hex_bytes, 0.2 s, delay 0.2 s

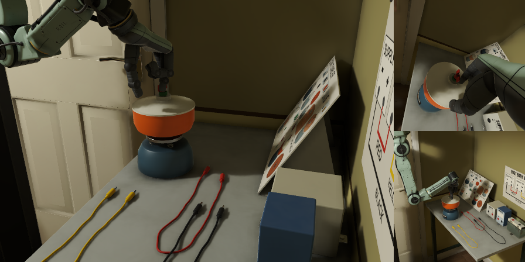R -116 246 868, 1 100 0, 74 0 67, 30, tips 19 23 149, 19 93 150, 8 52 90, -14 48 79. Base. Camera 485, 0 38 92, 100 1 0

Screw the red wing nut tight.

88C83E7FB7FC7FC7CFC58800800800800800800800800800800800800800800800
